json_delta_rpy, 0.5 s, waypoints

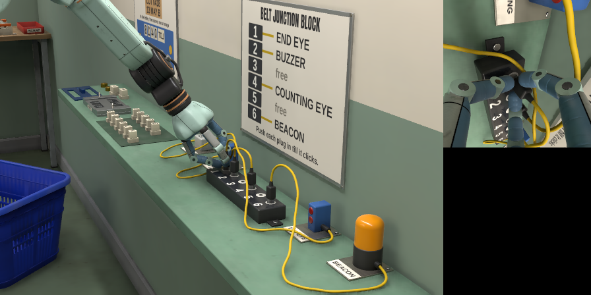R 667 22 52, 54 -26 -80, 66 -47 59, 12, tips 0 -13 143, 14 3 144, -14 5 145. Base. Camera 36 -1196 509, 44 85 -30, 89 -46 0

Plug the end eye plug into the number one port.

{"arm": {"position": {"x": -0.5, "y": 0.4, "z": 1.0}, "rotation": {"roll": 0.0, "pitch": 0.1, "yaw": 0.0}, "grip": 0.42, "thumb": {"thumb_x": 0.0, "thumb_y": -25.4, "thumb_z": 3.8}, "index": {"index_x": 21.5, "index_y": 19.0, "index_z": 2.7}, "middle": {"middle_x": -15.9, "middle_y": 12.7, "middle_z": 2.2}}, "base": {"forward": 0.0, "left": -0.1, "turn_left": 0.0}}
